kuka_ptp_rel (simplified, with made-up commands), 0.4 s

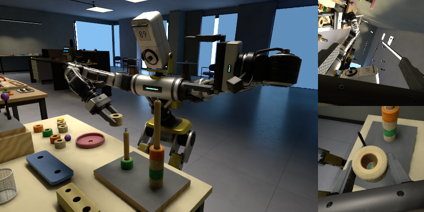R joints 110 38 -106 101 -31 54 -65, 397 1 248, -23 73 -64, 96 29 0, 54. L joints -55 129 51 38 26 108 -161, 480 343 499, -1 -100 2, 14 2 99, 110. Torso joints 279. Base. Camera 972 534 533, -83 -47 -28, -50 87 2

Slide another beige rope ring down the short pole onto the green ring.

R: PTP_REL {A1 -1.32, A2 -4.87, A3 -0.18, A4 1.18, A5 -1.91, A6 -5.74, A7 3.20}
R: GRIP(43.9)
L: PTP_REL {A1 0.04, A2 0.03, A3 -0.01, A4 0.05, A5 -0.02, A6 -0.07, A7 0.01}
